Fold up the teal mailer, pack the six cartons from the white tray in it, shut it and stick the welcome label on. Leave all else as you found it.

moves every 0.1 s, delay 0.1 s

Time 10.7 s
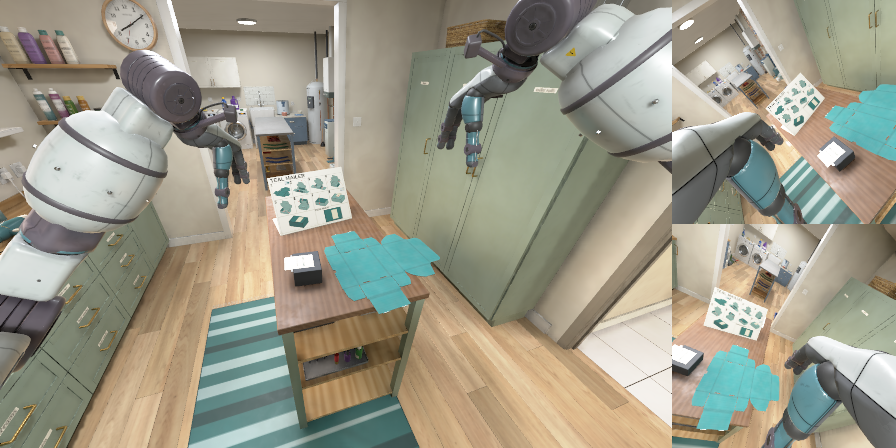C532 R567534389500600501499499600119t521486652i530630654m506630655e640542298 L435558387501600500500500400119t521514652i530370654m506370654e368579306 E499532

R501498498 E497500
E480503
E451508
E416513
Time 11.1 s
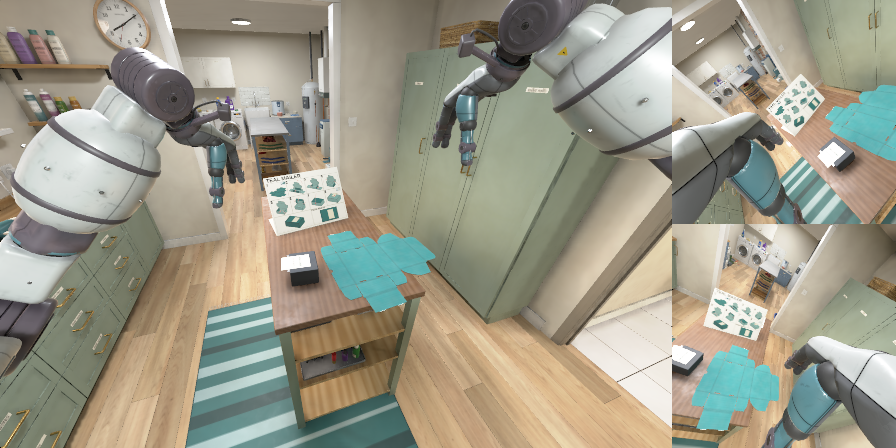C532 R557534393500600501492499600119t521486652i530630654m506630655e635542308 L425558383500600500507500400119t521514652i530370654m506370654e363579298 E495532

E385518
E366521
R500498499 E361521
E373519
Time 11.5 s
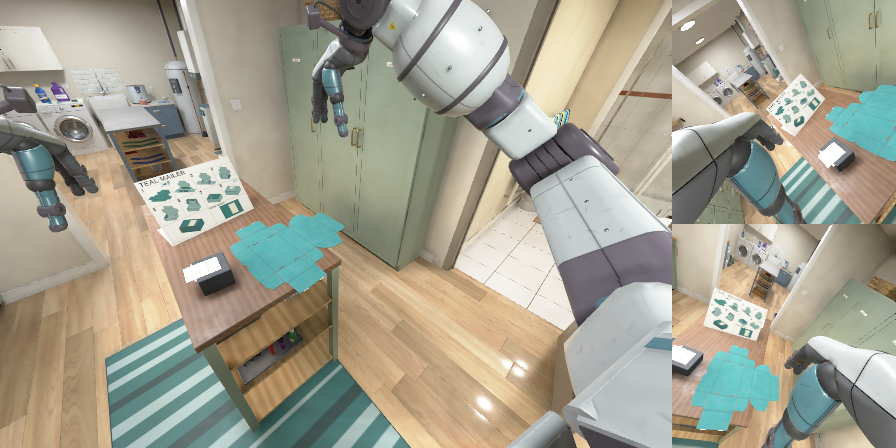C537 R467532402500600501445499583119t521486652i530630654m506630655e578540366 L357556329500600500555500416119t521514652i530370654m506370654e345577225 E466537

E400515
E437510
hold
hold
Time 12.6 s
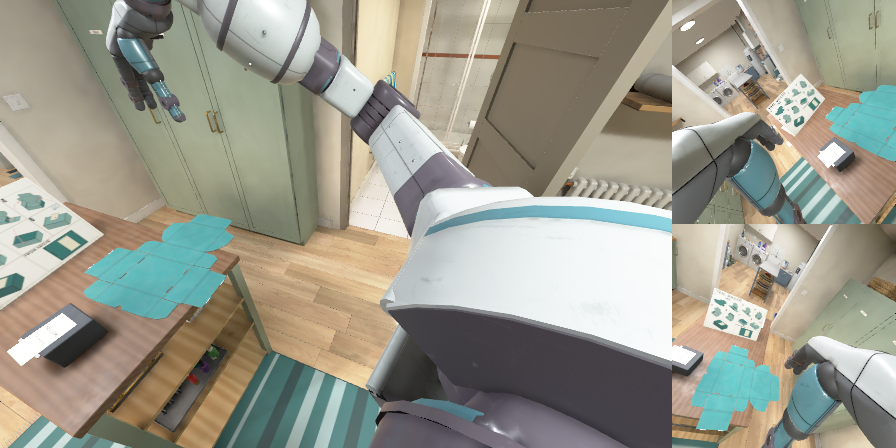C540 R408531381499600501419499559119t521486652i530630654m506630655e524539386 L330554274500600501580500441119t521514652i530370654m506370654e356575172 E446540

B502492503
B504488504
B505485506
B506481507
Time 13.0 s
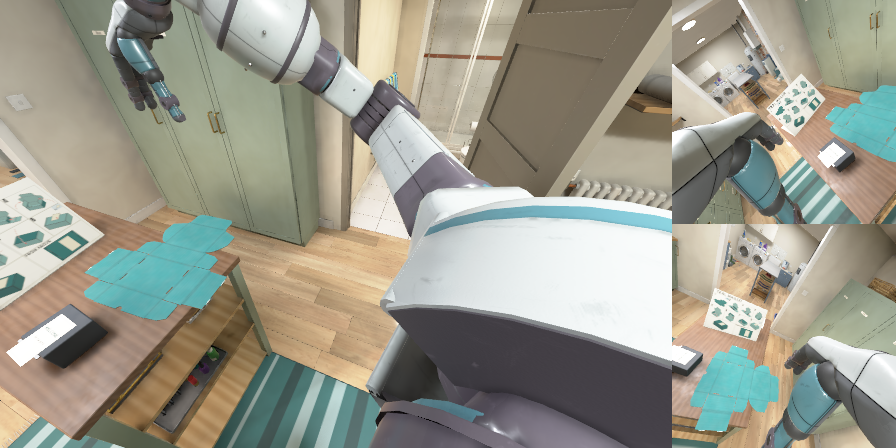C540 R408530381499600501419499559119t521486652i530630654m506630655e524539388 L330554274500600501580500441119t521514652i530370654m506370654e356575173 E446540

B507478508
B509476510
B510473511
B510470512
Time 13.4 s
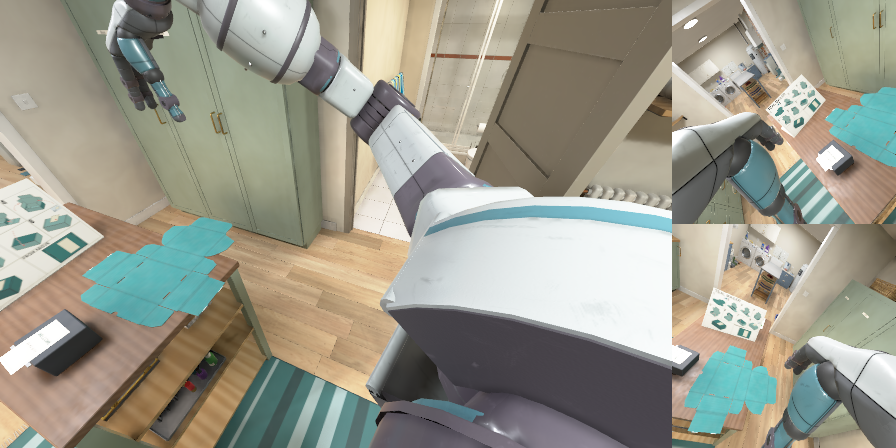C540 R408530381499600501419499559119t521486652i530630654m506630655e523539388 L330554274500600501580500441119t521514652i530370654m506370654e356575173 E446540

B511468513
B511466514
B512464514
B513463514
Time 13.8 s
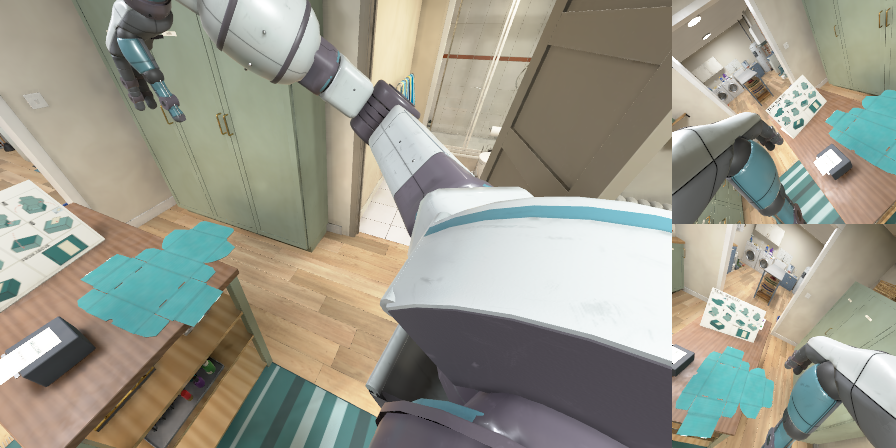C540 R408530381499600501419499559119t521486652i530630654m506630655e524539388 L330554274500600501580500441119t521514652i530370654m506370654e357575173 E446540

B514462515
B514460516
B514459516
B514459516
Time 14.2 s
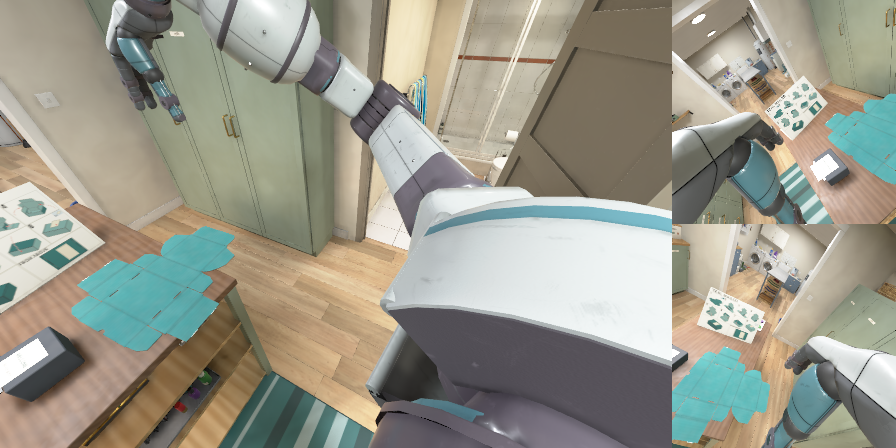C540 R408530381500600501419499559119t521486652i530630654m506630655e524539389 L330554274500600501580500441119t521514652i530370654m506370654e357575173 E446540

B514460516
B514460516
B513460516
B513461516
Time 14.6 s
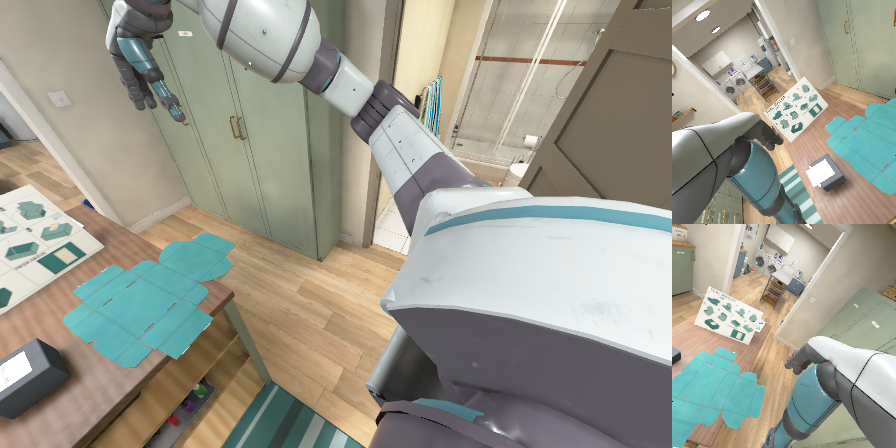C540 R408530381499600501419499559119t521486652i530630654m506630655e523538388 L330554274500600501580500441119t521514652i530370654m506370654e357575173 E446540

R500500500 B513462515
B513464514
B512466514
B511468513
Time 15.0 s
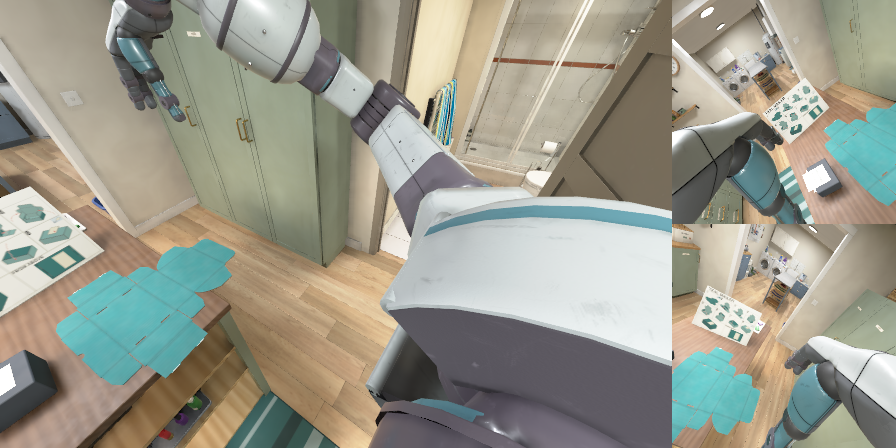C540 R408530381499600501419499559119t521486652i530630654m506630655e524538386 L330554274500600501580500441119t521514652i530370654m506370654e356575172 E446540

B510470512
B509472511
B508475510
B507478509
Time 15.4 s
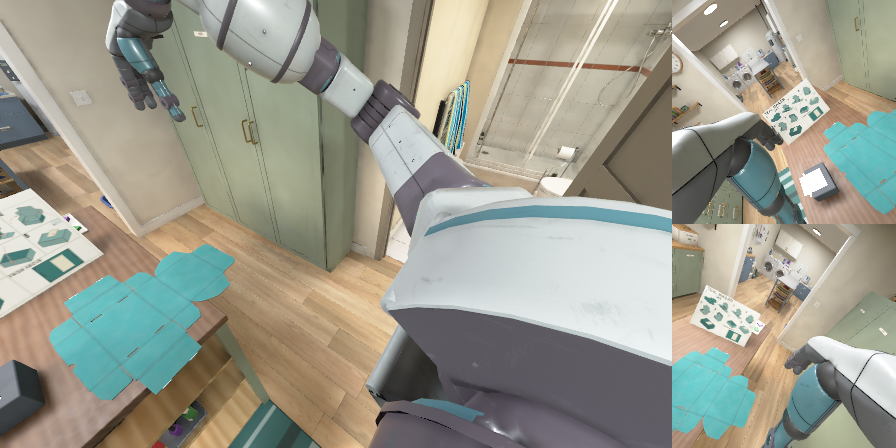C540 R408530381499600501419499559119t521486652i530630654m506630655e524538387 L330554274500600501580500441119t521514652i530370654m506370654e356575173 E446540

B507481507
B506484506
B504488505
B503492504
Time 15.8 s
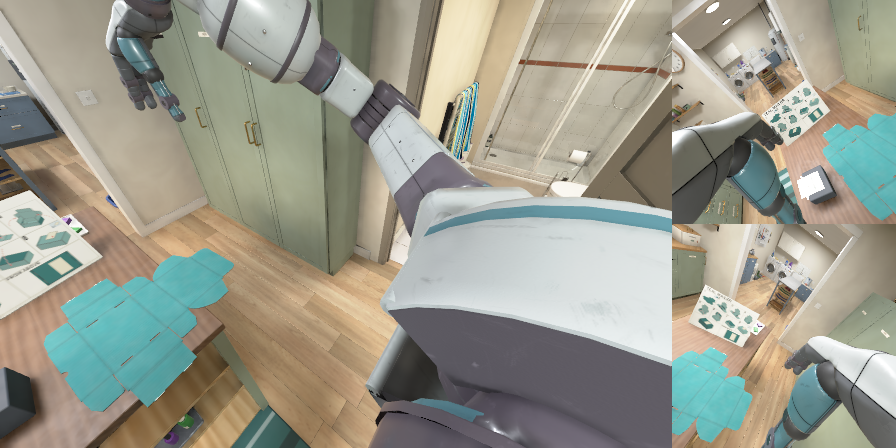C540 R408530381499600501419499559119t521486652i530630654m506630655e524538386 L330554274500600501580500441119t521514652i530370654m506370654e356575172 E446540

B502495502
hold
hold
hold
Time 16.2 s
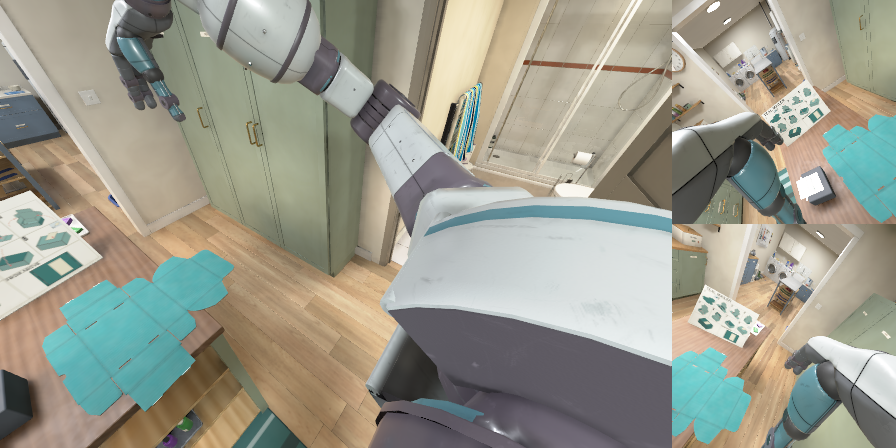C540 R408530381499600501419499559119t521486652i530630654m506630655e524538386 L330554274500600501580500441119t521514652i530370654m506370654e356575172 E446540

hold
hold
hold
E503500
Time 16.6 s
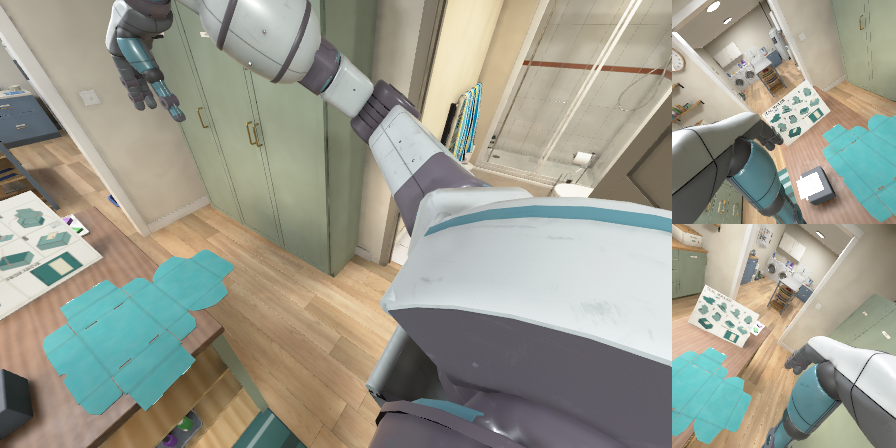C540 R408530381499600501419499559119t521486652i530630654m506630655e524539386 L330554274500600501580500441119t521514652i530370654m506370654e356575172 E446540

E521503
E552507
E588511
E618515
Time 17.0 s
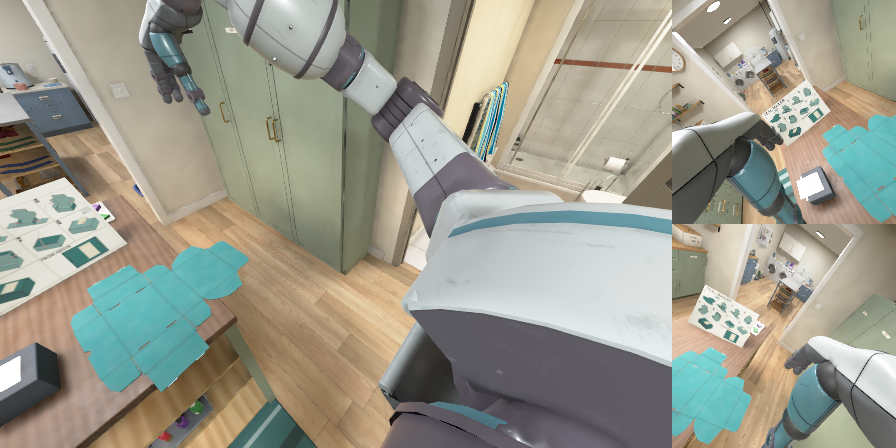C541 R434530394500600501430499571119t521486652i530630654m506630655e550538380 L340554301500600501570500428119t521514652i530370654m506370654e349575196 E455541

E636517
E639518
E626516
E599513
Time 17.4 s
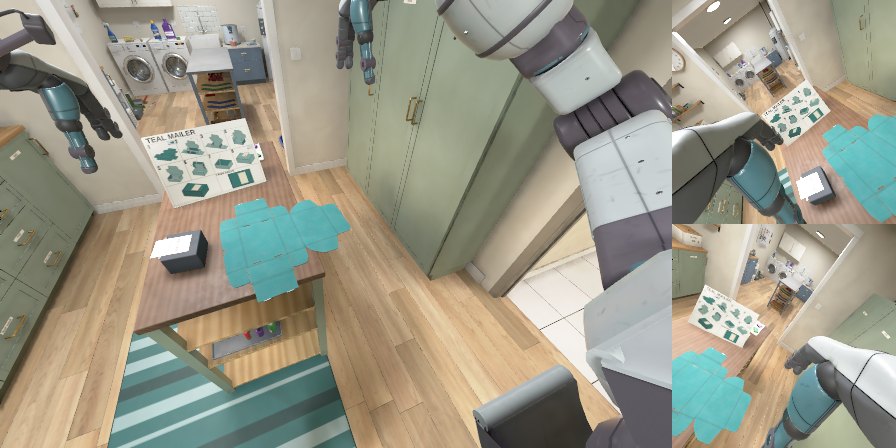C545 R521528404500600501472499596119t521486652i530630654m506630655e616537337 L394552368500600500527500404119t521514652i530370654m506370654e352573272 E484545

E563508
hold
hold
hold
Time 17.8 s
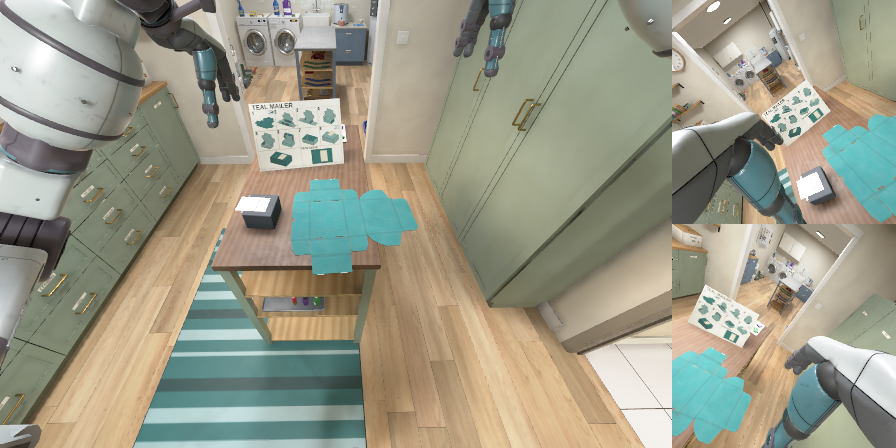C547 R569528391500600501500499600119t521486652i530630654m506630655e641536300 L437552391500600500499500400119t521514652i530370654m506370654e369573311 E500547

hold
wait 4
R498502500500500501500
R496504501499501503500
R493505501499501504500
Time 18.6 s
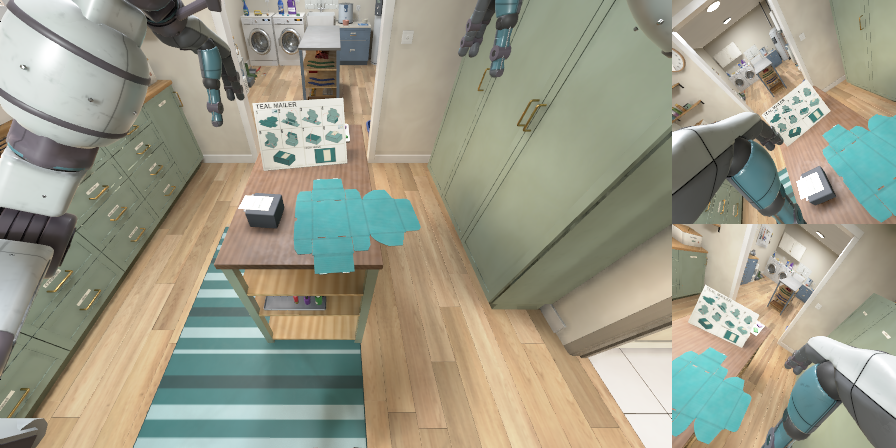C547 R569528391499600501501499600119t521486652i530630654m506630655e641536300 L438552391500600500499500400119t521514652i530370654m506370654e370573312 E500547

R491507502499501505500
R489509502499502507500
R487511502498503509500
R484511501497503510500
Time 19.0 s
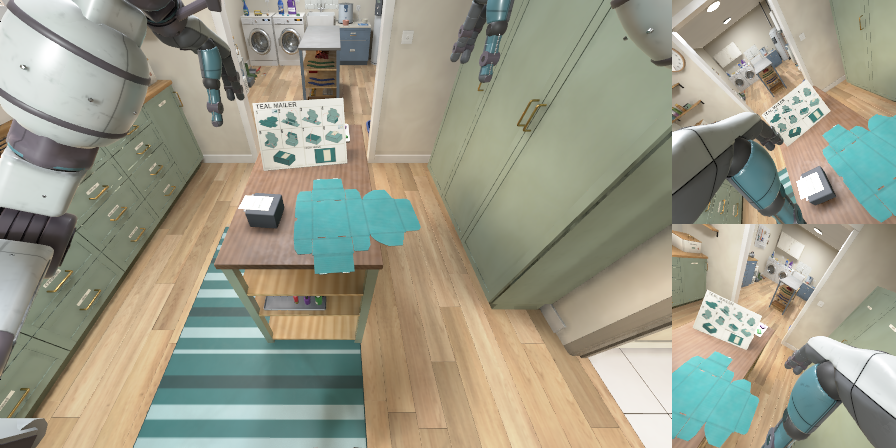C547 R565531391491600499503501600119t521486652i530630654m506630655e641539300 L438552391500600500499500400119t521514652i530370654m506370654e370573311 E500547

R482514501497503511500e500508500
R480515501496504513500e500509500
R479516501495505514500e499512500
R477516501495505516500e498515501
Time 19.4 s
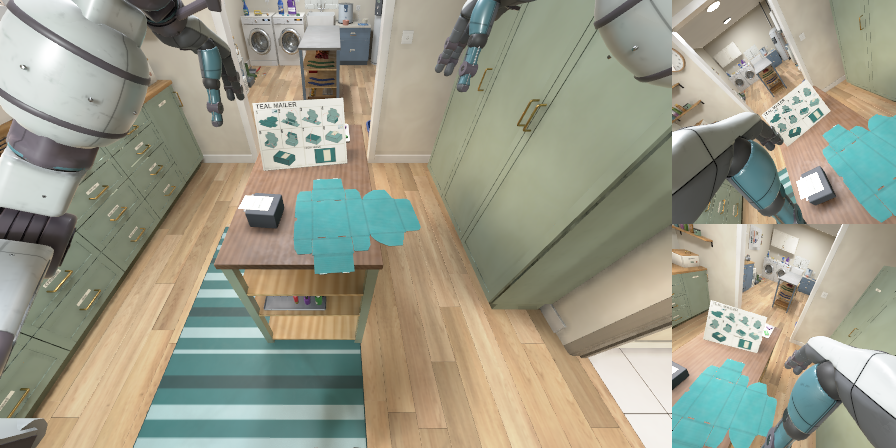C547 R558536392477597496507506600119t521486652i530630654m506630655e641542300 L438552391500600500499500400119t521514652i530370654m506370654e370573311 E500547

R475516500494506517500e499515500
R473519500492507518500e499517501
R472517499491507520500e498518500
R472517498490508521500e498520499
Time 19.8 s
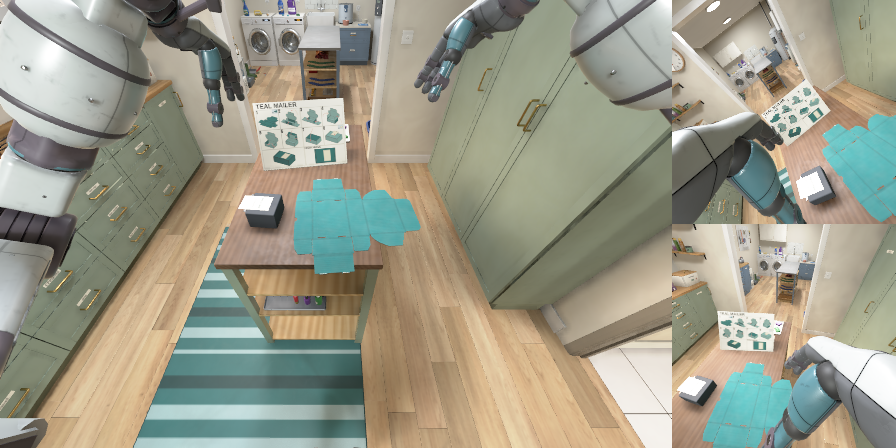C547 R545544391451586489513520597119t521486652i530630654m506630655e640550301 L438552391500600500499500400119t521514652i530370654m506370654e370573311 E500547

R472516497488509522500e498520498
R472518497486510522500
R472516497484511523500
R472515497482512524500
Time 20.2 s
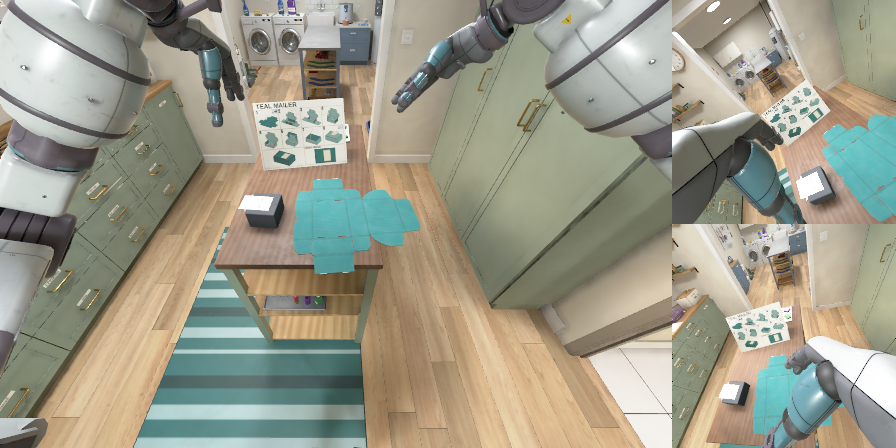C547 R532549390425564484516541590119t521486652i530630654m506630655e639559301 L438552391500600500499500400119t521514652i530370654m506370654e370573312 E500547

R473515497480512525500
R475514498478513525500e498524494
R478513498476514525500e499524493
R480513498474514526500e499526491
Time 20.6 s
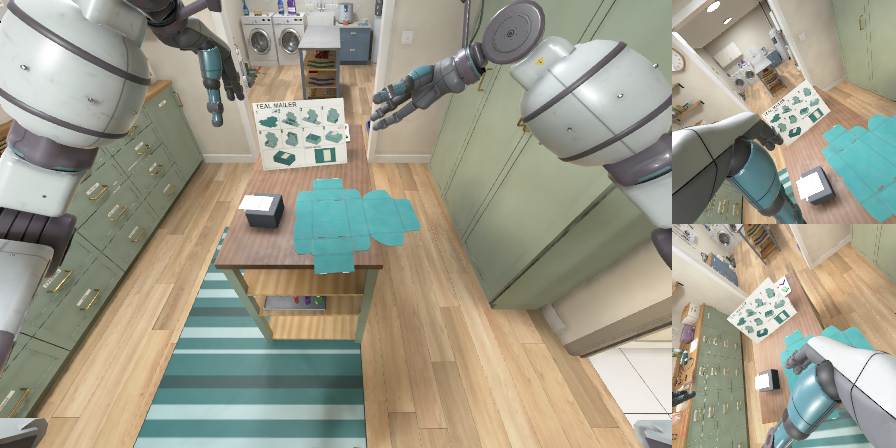C547 R520554389405529486511571570119t521486652i530630654m506630655e637570299 L438552392501600500499500400119t521514652i530370654m506370654e370573311 E500547

R482515498472514526500
R485513500470514526500
R488514501468514526500
R490517502466513526500
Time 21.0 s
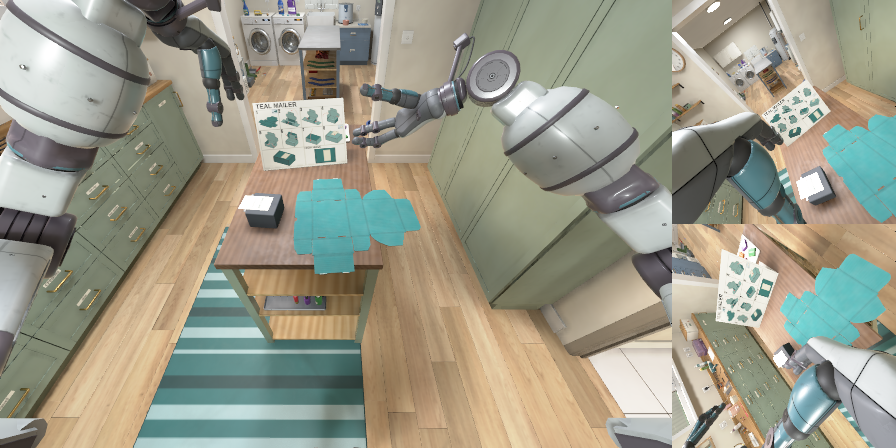C547 R513557389400493500494592540119t521486652i530630654m506630654e636578296 L438551391501600500499500400119t521514652i530370654m506370654e370573311 E500547

R493519502464513526500
R496520503462513527500
R499523503460513527500e496531482
R501526504459512527500e495531481
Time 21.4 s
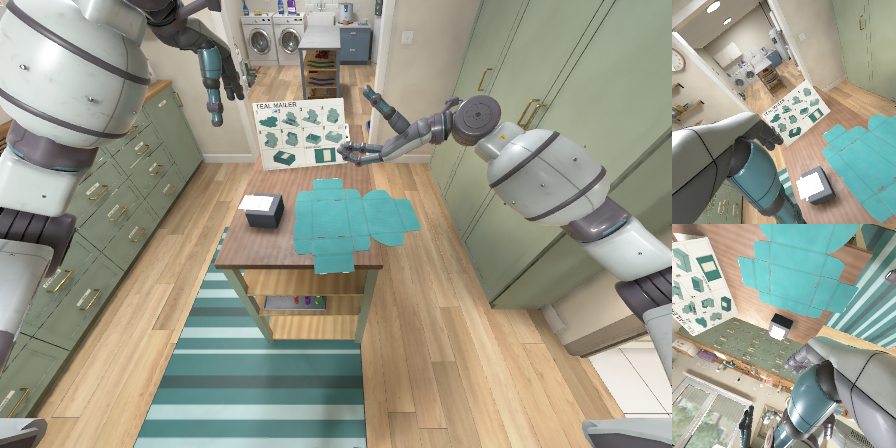C547 R510563392412464530461592495119t521486652i530630654m506630654e635590290 L438552391501600500499500400119t521514652i530370654m506370654e370573311 E500547

R503529504458511527500e495530480
R504531503457510527500e495528479
R505533501457509528500e494529477
R504532499457509529500e493529476
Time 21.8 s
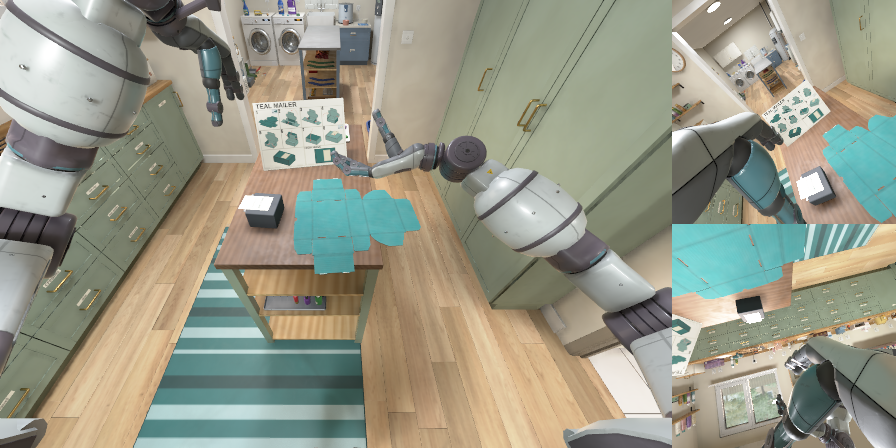C547 R512574395435464567427553457119t521486652i530630654m506630654e633602282 L438552391501600500499500400119t521514652i530370654m506370654e370573311 E500547

R503531498457508530500e491529476
R501529496457507532500e489530476
R499526494458507534500e487531476
R497523493459506535500e484532475
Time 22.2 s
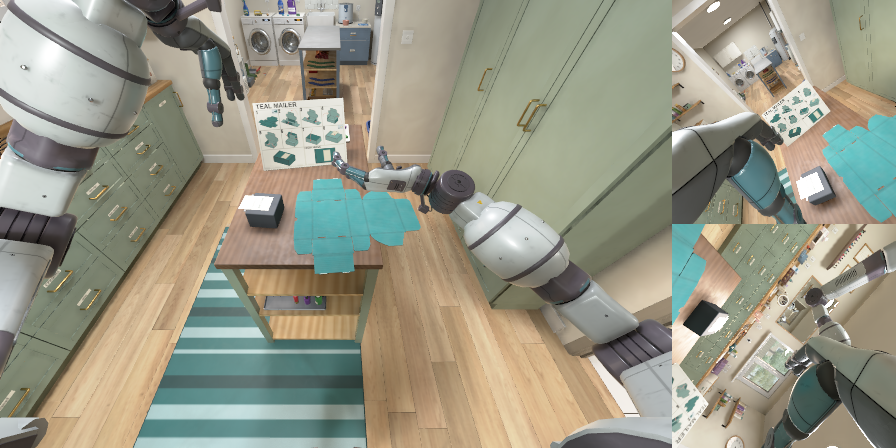C547 R514589395456495590413477456119t521486652i530630654m506630654e629616270 L438552392501600500499500400119t521514652i530370654m506370654e370573312 E500547

R496518492460506537500e481532475
R496513491461505539500e478532474
R496514489461505540500e476533473
R496512489463505540500e473534472
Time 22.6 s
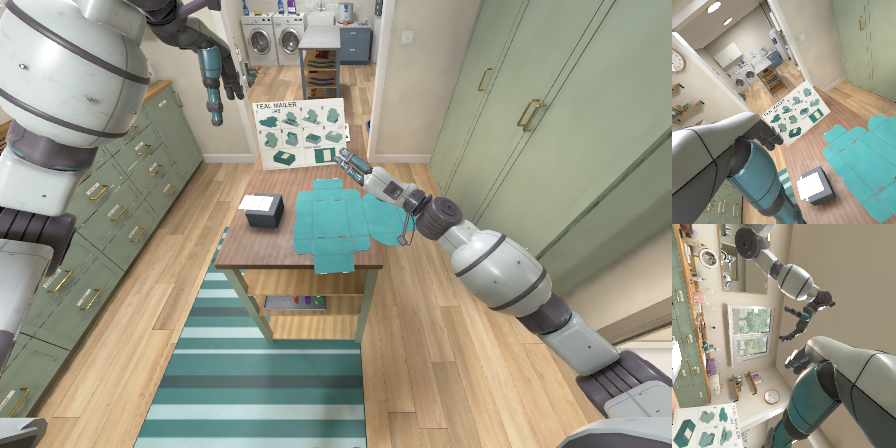C547 R513597393458522588435425488119t521486652i530630654m506630654e624625263 L438552392501600500499500400119t521514652i530370654m506370654e370573311 E500547

R497511489464505541500e471533471
R500510488465506541500
R502511487466506541500e469529468
R503515486467506541500e469527468
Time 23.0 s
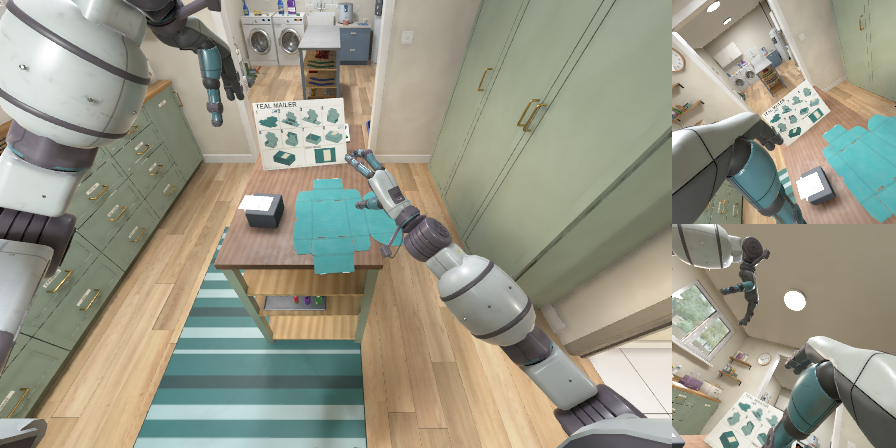C547 R512603386442539572495411545119t521486652i530630654m506630654e611639248 L438552391501600500499500400119t521514652i530370654m506370654e370573311 E500547

R504517486468507540500e469525468
R505518485469508539500e469522468
R506519484470508538500e469519467
R507521483471508536500e471517467
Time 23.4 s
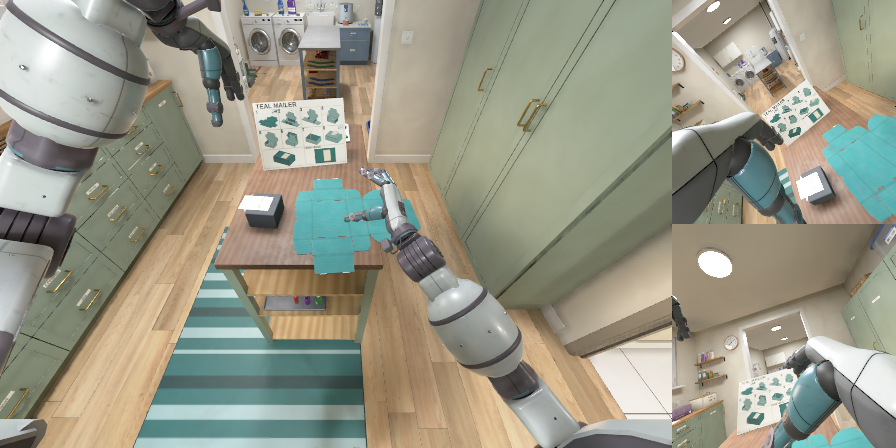C547 R514609381428532561539445574119t521486652i530630654m506630654e603646239 L438552391501600500499500400119t521514652i530370654m506370654e370573311 E500547

R507523482472509535500e472515468
R507525480473509533500e473513469
R506524479474510532500e474510470
R505524478475510530500e475508472
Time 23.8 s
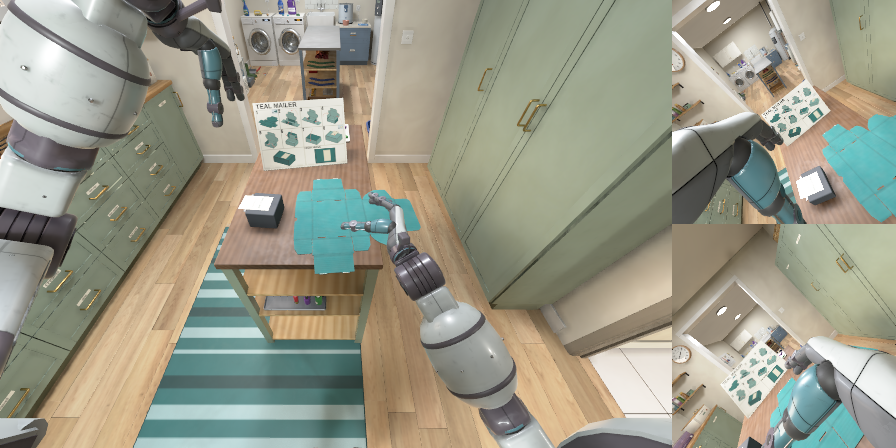C547 R517619372422515560562512577119t521486652i530630654m506630654e590653222 L438552391501600500499500400119t521514652i530370654m506370654e370573311 E500547

R504523477476510528500e476507473
R504524476477510526500e478505474
R504523476478510524500e480504475
R503521476479509522500e481502477
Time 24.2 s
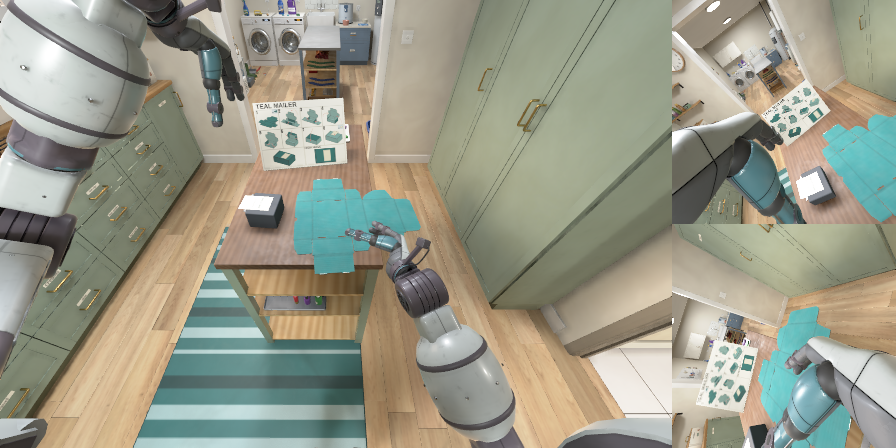C547 R519629363427505568556561556119t521486652i530630654m506630654e580655210 L438552391501600500499500400119t521514652i530370654m506370654e370573311 E500547

R501521475480509521500e482502478
R501518476481509519500e484501480
R501518476482508517500e485500482
R500514478484507515500e486500484
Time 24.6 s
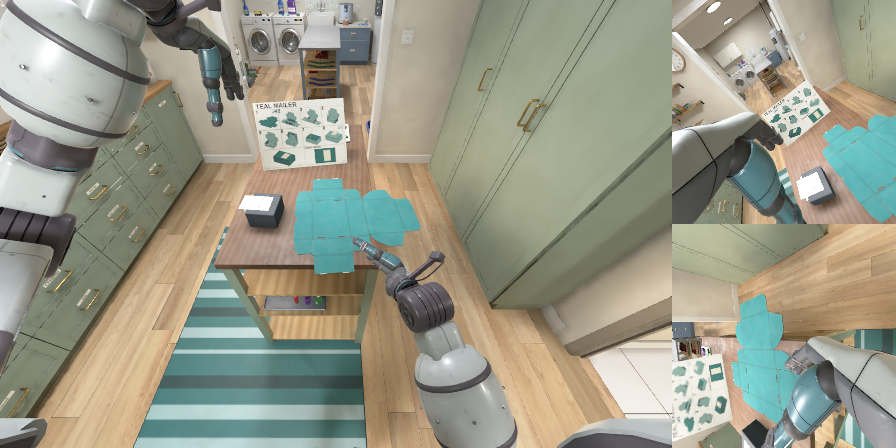C547 R521638353435504576538588528119t521486652i530630654m506630654e573655201 L438552391500600500499500400119t521514652i530370654m506370654e370573311 E500547

R500515479485507513500e487500484
R499513480487507512500e489499486
R499510482488506510500e490499488
R500509484489505509500e491499490
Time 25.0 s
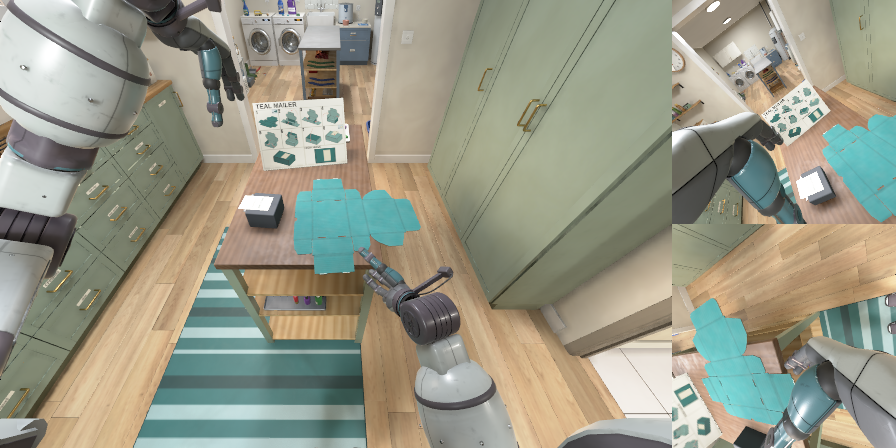C547 R521644344443508582521598506119t521486652i530630654m506630654e568655194 L438551391501600500499500400119t521514652i530370654m506370654e370573311 E500547

R500507486491504507500e493499491
R499507488493503506500e494499492
R499505490494503505500e496499494
R499503493495502504500
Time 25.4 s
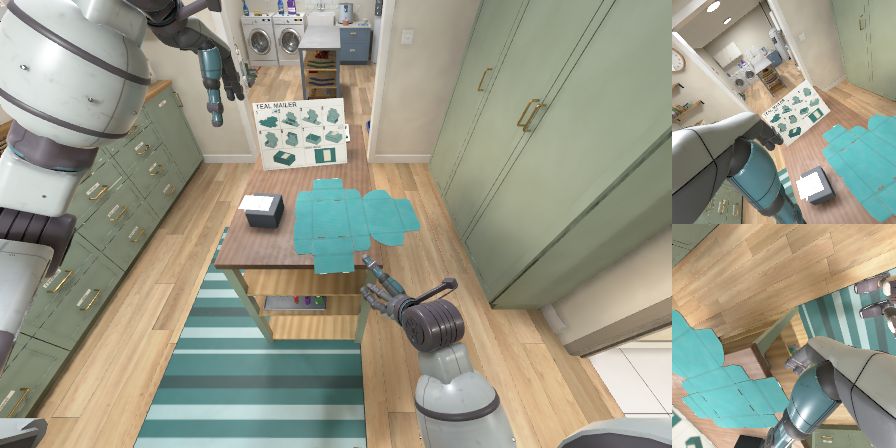C547 R521647338446512583512599493119t521486652i530630654m506630654e565654191 L438552391500600500499500400119t521514652i530370654m506370654e370573311 E500547

R500502495497501502500
hold
R500501499
R500500500500500500500
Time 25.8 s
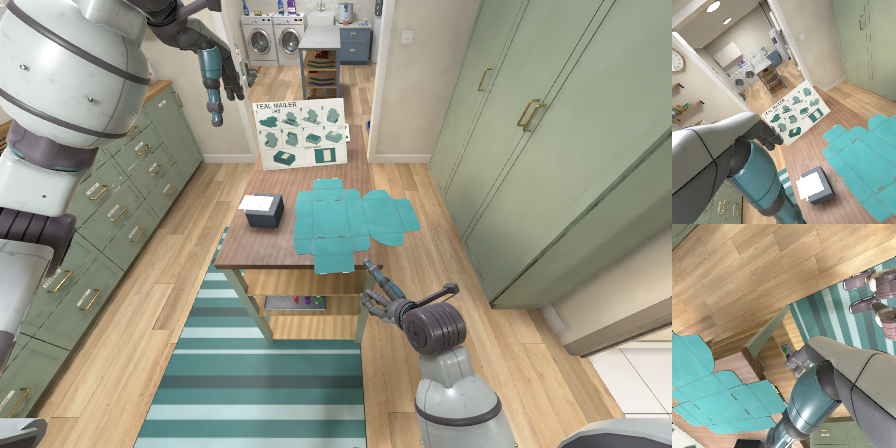C547 R521648336447514584508599489119t521486652i530630654m506630654e564654190 L438552391500600500499500400119t521514652i530370654m506370654e370573311 E500547

R500500500
hold
Lt500501500i500499500
Lt500507497i500492496m500496498
Lt499516492i500483491m500486492
Lt501525485i500473481m500481487
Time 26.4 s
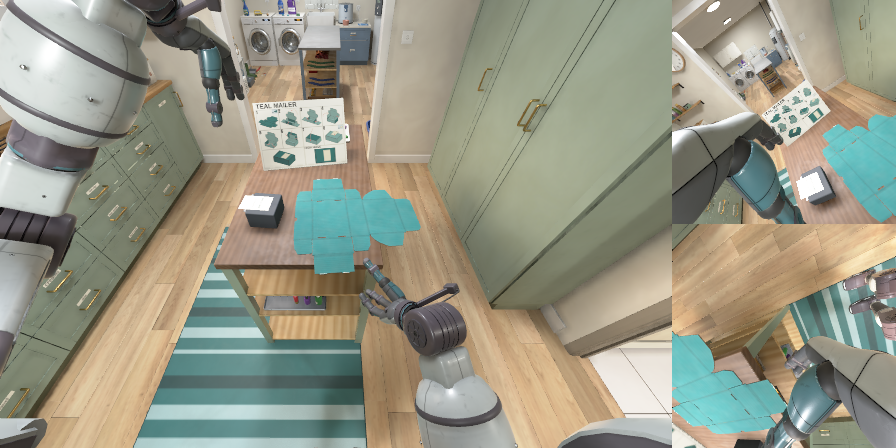C547 R521648336447514584508599488119t521486652i530630654m506630654e564654190 L438552391500600500499500400119t522517651i530369653m506368653e370573311 E500547

Lt501524483i500474479m500475480
Lt500515486m500483485
Li500493491m500489490
Lt499502496
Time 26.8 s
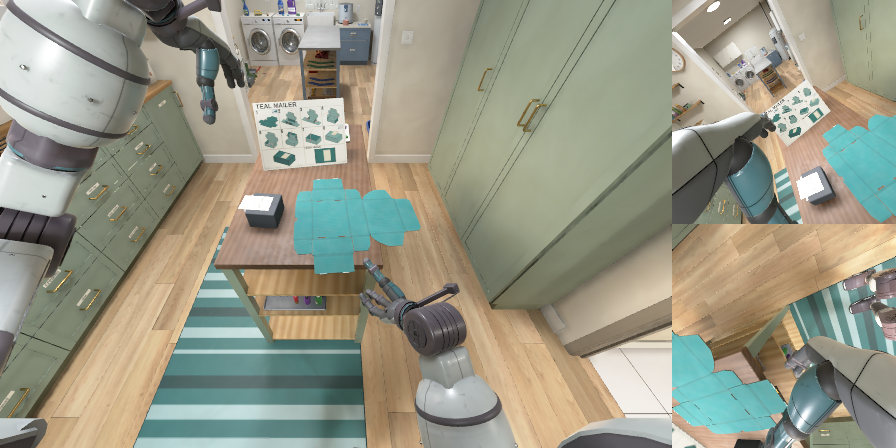C547 R521648336447514584508599488119t521486652i530630654m506630654e564654190 L438552391500600500499500400119t522544632i530341631m506341633e370573311 E500547

hold
hold
R497504502t500502501i500498501m500497500 L507510499500508500500t500497502i500503503m500503503e490497492
R494507504t500504501m500499500 L514521499500516500500t500498501i500502501m500501500e486500487
R492509505t500512503i500493502m500496501 L516527498500520500500t500493505i500505503m500503501e490508488
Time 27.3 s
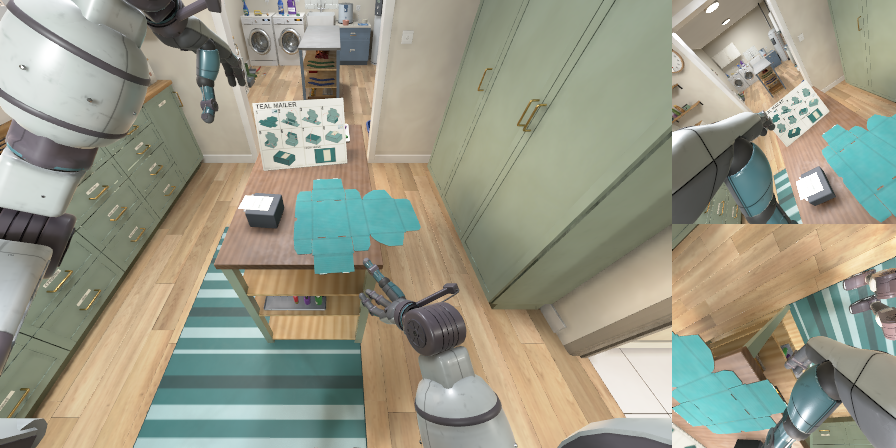C547 R520650337447514584508599488119t521488652i530628654m506629654e563654190 L439554391500600500491500400119t521543631i530342632m506341633e367572309 E500547

R491509505t500501500i500497500m500498500 L517527498500521499500t500498502i500501502m500502503
R492509506t500501500i500495500m500495500 L518527499500521499500t500496505i500502503m500504504
R492508506t500502499i500497499m500495499 L518526499500520499500t500497505i500503504m500505505
R493509505t500505500i500496500 L518527498500520499500t500496505i500505505m500505505
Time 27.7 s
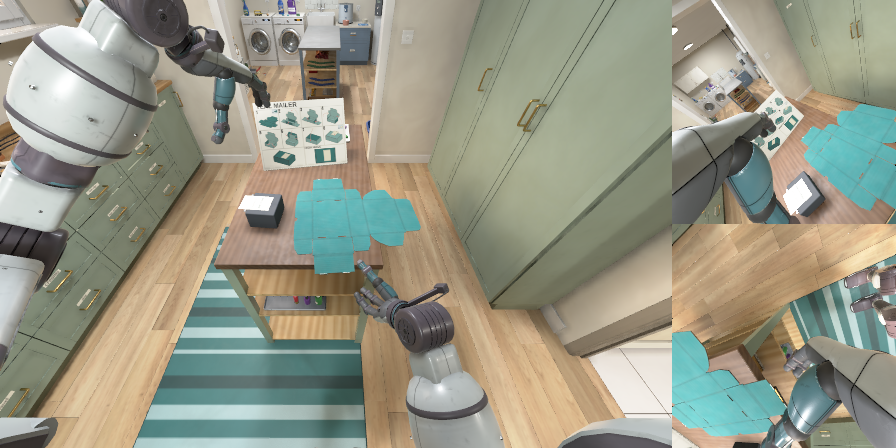C547 R517653339447514584508599489111t522492653i530622655m506625655e560655191 L447565390500600500462500407119t521539635i530344634m506344636e366578306 E500547

R493510504t500505500i500495500m500495500 L518527498500520499500t500495504i500506505m500506505
R493509505t500505500i500495500m500494500 L517527498500520500500i500505504m500505504
R492508505t500505500i500495500m500494500e496501504 L517526499500520500500t500495502i500505504m500505504
R492509505t500505500i500495500m500495500e496501504 L517527499499520500500t500493504i500504504m500504504
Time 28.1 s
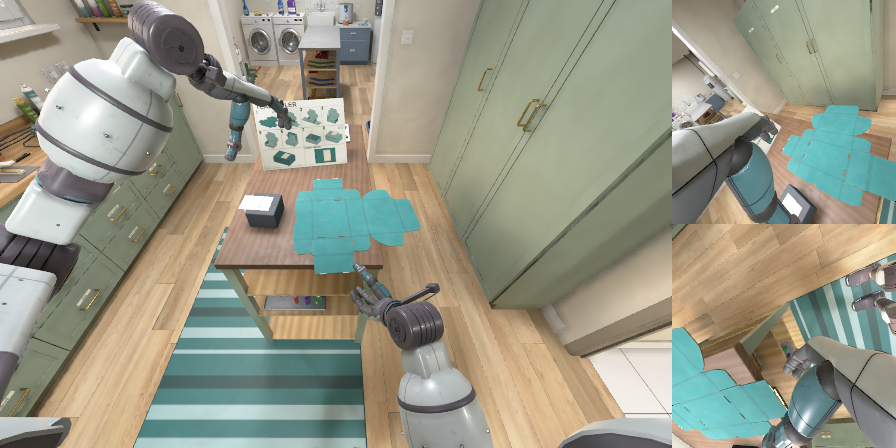C547 R514657341447514584508599489097t522499653i530616655m506618654e558655193 L454576389499600500437500422119t521533640i530351640m506351642e368584305 E500547

R493509505t500505500i500495500m500495500e495501504 L518526498499520499500t500492505i500506504m500505504
R493509505t500505500i500495500m500495500e494501504 L518527498500520499500i500505504m500505504
R493508505t500504500i500495500m500495500e495501504 L517526498500520499500t500496503i500507505m500505504
R492508505t500504500i500495500m500495500e495501504 L516526498500520500500t500496502i500504503m500505503
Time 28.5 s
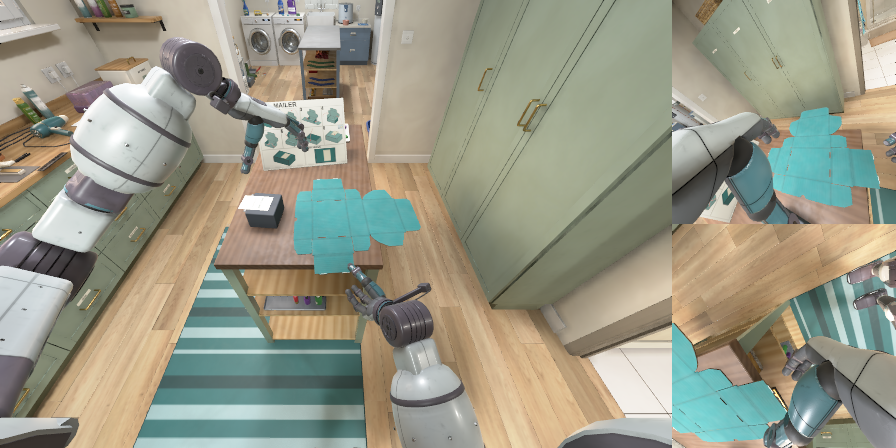C547 R511660343447514584508599488087t522505653i530611655m506613654e557656194 L460586388500600500419500441119t521525645i530356645m506356646e371588305 E500547

R492510505t500504500i500495500m500495500e494501503 L518527498499520500500t500495503i500506504m500505504
R492510505t500504500i500495500m500495500e494501504 L518527499499519500500t500493503i500506503m500505503
R493509505t500504500i500495500m500495500e494501504 L518528499500518500500t500493504i500506503m500505503
R493509505t500504500i500495500m500495500e495501504 L519533499500515500500t500497502i500506503m500506503
